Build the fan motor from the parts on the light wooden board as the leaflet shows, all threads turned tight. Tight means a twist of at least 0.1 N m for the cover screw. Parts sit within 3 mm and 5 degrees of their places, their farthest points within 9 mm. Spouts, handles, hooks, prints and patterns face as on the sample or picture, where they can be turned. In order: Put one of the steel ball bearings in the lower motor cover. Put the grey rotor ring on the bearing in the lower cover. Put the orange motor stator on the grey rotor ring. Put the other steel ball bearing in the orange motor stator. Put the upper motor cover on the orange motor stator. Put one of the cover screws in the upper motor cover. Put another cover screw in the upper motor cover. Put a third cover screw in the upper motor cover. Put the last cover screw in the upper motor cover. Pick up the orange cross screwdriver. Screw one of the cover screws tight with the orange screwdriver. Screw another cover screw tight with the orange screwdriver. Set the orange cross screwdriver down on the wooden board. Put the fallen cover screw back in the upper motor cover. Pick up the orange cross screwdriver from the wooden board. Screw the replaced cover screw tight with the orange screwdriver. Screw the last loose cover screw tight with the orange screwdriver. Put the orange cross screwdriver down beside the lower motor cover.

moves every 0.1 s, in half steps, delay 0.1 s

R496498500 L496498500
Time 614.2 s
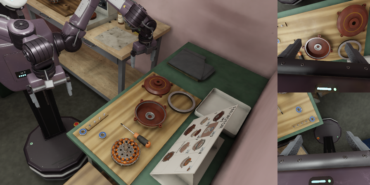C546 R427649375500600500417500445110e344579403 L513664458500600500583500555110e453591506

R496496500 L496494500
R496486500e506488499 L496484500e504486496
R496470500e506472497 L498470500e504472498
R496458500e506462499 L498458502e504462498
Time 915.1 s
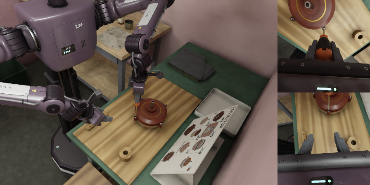C546 R474682385548574547571500429052e370602343 L508678409500600500495500400031e526584477

hold
L498496504498498500500
hold
hold
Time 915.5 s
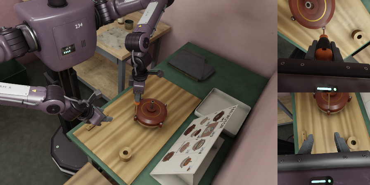C546 R474682385548574547571500429052e370602343 L508677409500600500496500400031e526583478

hold
hold
L500504502
L500514502
L500518502
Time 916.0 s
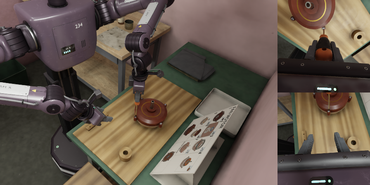C546 R474682385548574547571500429052e370602343 L508678409500600499496499400031e526583478

L500514502
L500514502500510500500
L500512502500524500500
L500510504500534500500
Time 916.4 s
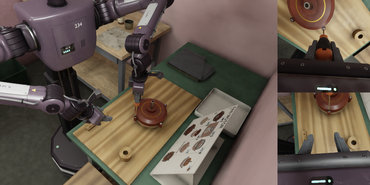C546 R474682385548574547571500429052e371602343 L508679409500600500488500401031e526584476

L500510504500538500500
L497510506498534498500
L500498502500490500500
hold
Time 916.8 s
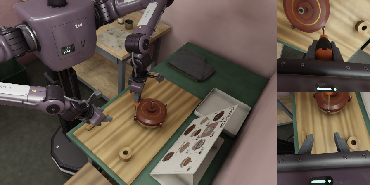C546 R474682385548574547571500429052e371602343 L508679409500600500477500403031e526584477

hold
hold
hold
L497492506498500498500
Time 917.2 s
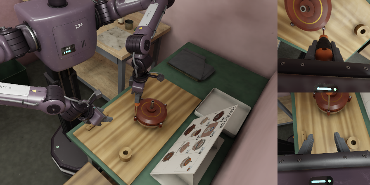C546 R474682385548574547571500429052e370602343 L508679409500600500480500402031e526584477

L498486504
hold
hold
L498498502
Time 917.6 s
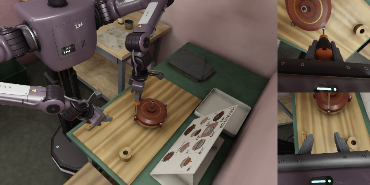C546 R474682385548574547571500429052e370602343 L508677409500600500480500402031e526583477

hold
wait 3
L500498504
hold
hold
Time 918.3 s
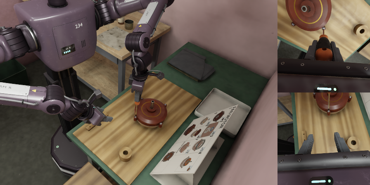C546 R474682385548574547571500429052e370602343 L508677409500600500480500402031e526583478

hold
L496482500
L492470501498496504500
L479486496494480517500
L469510490492464531500
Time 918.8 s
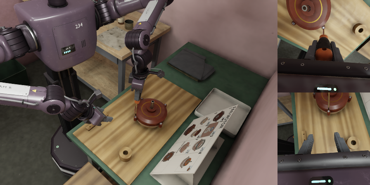C546 R474682385548574547571500429052e370602343 L507673409497600498483498401031e527584480

L458524485488454540500e528550529
L455530479487450544500
L453530475487448546500
L453528477487448546500
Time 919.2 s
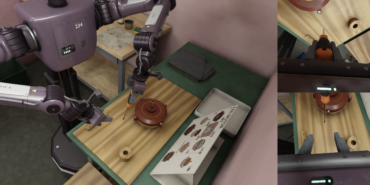C546 R475682385548574547571500429052e370602343 L498679404470594484521490403031e533597488

L457526479487450544500
L462522482487454540500
L468518484490462533500
R500502502 L474514485491468527500
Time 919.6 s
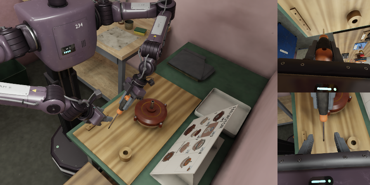C546 R475682385548574547571500429052e370602343 L489685399453579461557494418031e536611499

R507512507 L479512490492476519500
R514522516 L485506494495484513500
R521532524 L493500495
R525540527 L498500500498498502500
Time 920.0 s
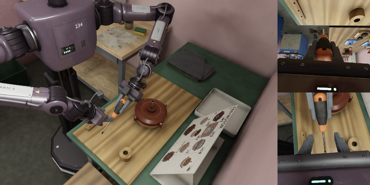C546 R477686388547574547571500429052e376604342 L485687397450571450570500429031e536616502

R523536526
R519528522
R512520517
R507514511
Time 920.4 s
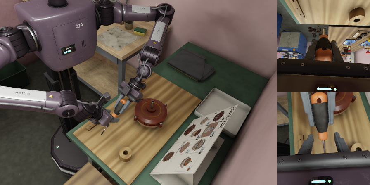C546 R482694393547574547571500429052e384607341 L486688397450570450570500429031e536617503

R503506506
hold
hold
hold
hold
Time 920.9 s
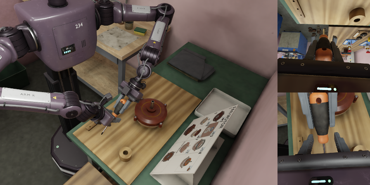C546 R483695394548574547571500429052e385608341 L485688396450570450570499429031e536617503

L498498500
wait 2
R498498500500500500460
R498498500500500500460
R498500500500500500460
R498500502
R498498502500500500460
R498498502500500500472
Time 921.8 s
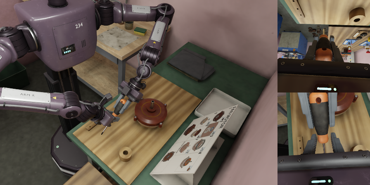C546 R483695394547574547571500429026e385608341 L486688396450570450570499429031e536617503

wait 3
L496498500
hold
hold
L498500500500502500524
hold
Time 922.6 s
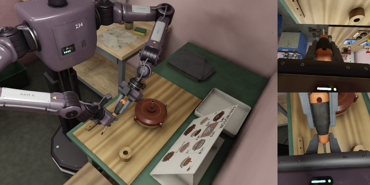C546 R483695393547574547570500429025e385608341 L486687396450570450570499429031e536617503

hold
hold
hold
hold
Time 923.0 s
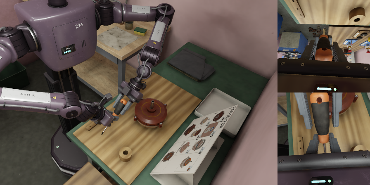C546 R483695394547574547571500429025e385608341 L485688396449570450570499428055e536617502

hold
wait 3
L510482513
L521466526e496482531
Re506494501 L537448538e494474549
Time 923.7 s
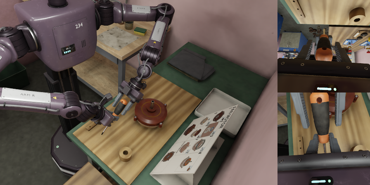C546 R483695393547574548571500429025e385608341 L487685398449570450570499428055e535615506

R498498502 L548438551502500500500e489476562
R504500502498506502500 L561448561507500495500e487480560
R508506499499514508500 L571470572513500488500e484482552
R514510496499522512500 L577494578518500482500
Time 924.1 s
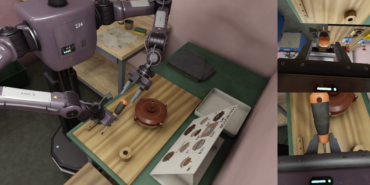C546 R483695394548575546569501428025e386607342 L497675408451572452570500429055e533611517

R519512494500530516500 L577512578522500477500
R525516493500536520500 L571518570522500479500
R528518495501540522500 L561516561518500482500
R528518495499542522500 L546512547514500484500
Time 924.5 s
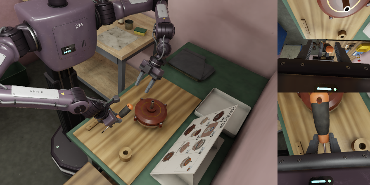C546 R488698392547581536551508415025e393608342 L514676424462585462570500429055e530609525

R526518495499542522500e562496515 L530506531511500489500
R523518493499542522500e567496520 L512502517
R523516493499542524500e569502524
R523516493499542524500e570506528
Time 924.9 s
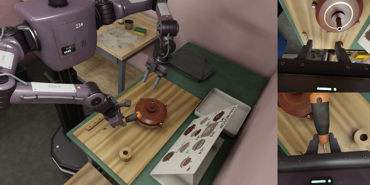C546 R495703391540590519515514402025e410608347 L521678432469590469570500429055e529609527

R524518495499542522500e566506531
R524518495501542522500
R524516495501542524500
R524516495499542524500
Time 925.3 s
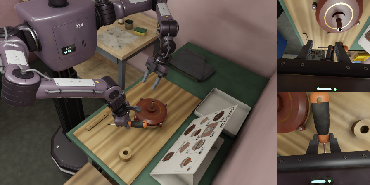C546 R502708390527596508480514403025e424610354 L521678432469590469570500429055e529609527

R522518495499540522500 L498498500
R522516497499540522500
R520518498499540522500
R516532498500534518500
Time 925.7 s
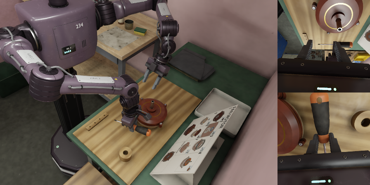C546 R507711389512599502452507412025e434614363 L522678432469590469570500429055e529609527

R512548499500526514500e545534557
R506550499499516508500
R502544500
R496536498
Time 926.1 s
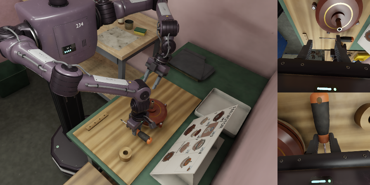C546 R510722389500600500435500424025e444622375 L522678432469590469570500429055e529608527

R496524498
R496518500500500500500
R498514500
hold
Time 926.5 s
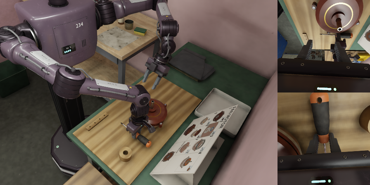C546 R510728388500600500434500424025e444626376 L521678432469590469570500429055e529608527

hold
hold
hold
hold
R494498499 L496498498
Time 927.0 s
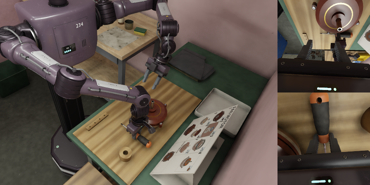C546 R510729389500600500435500424025e444626376 L522678432469590469570500429055e529608527

hold
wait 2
R496498500500500500514
hold
hold
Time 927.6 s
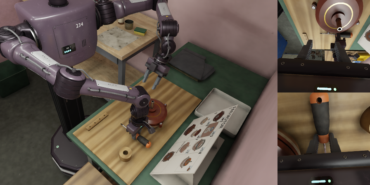C546 R510729388500600500435500424025e444626376 L521678432469590469570500429055e529608526

hold
hold
hold
R496488500
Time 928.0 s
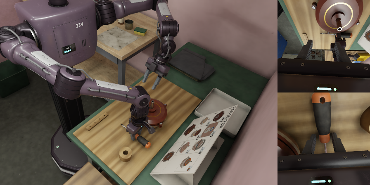C546 R510729388500600500435500424039e444626376 L521678432469590469570500429055e529608526

R496474500
R496454500
R496432498
R496418498e497454488
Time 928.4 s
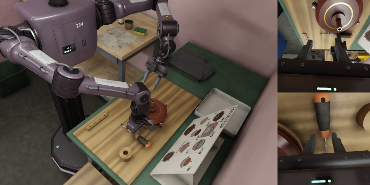C546 R510719388500600500435500424039e443620373 L522678432469590469570500429055e529608526

R496414500e495448491
R496420500e496454496 L496498500
R496430500
R496446500
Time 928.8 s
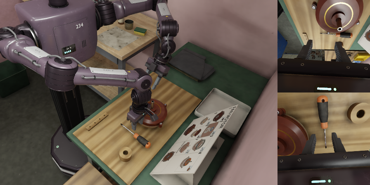C546 R510702388500600500435500424039e441609371 L521678432469590469570500429055e529609527

R496462500
R498476500
hold
R496498500
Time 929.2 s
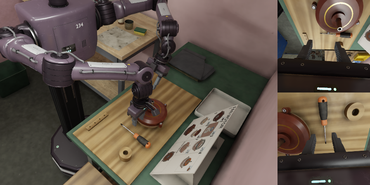C546 R510696388500600500435500424039e440607371 L521678432469590469570500429055e529609526

hold
hold
R496498500
hold
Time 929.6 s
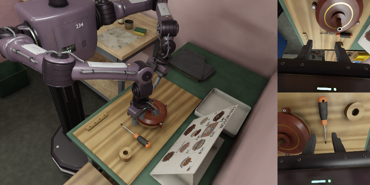C546 R510696388500600500435500424039e440607370 L521678432469590469570500429055e529609526

hold
hold
hold
hold
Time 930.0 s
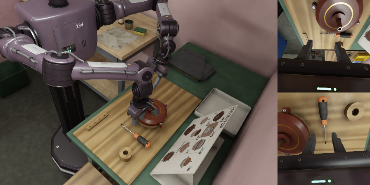C546 R510696388500600500435500424039e440607370 L521678432469590469570500429055e529609526

done
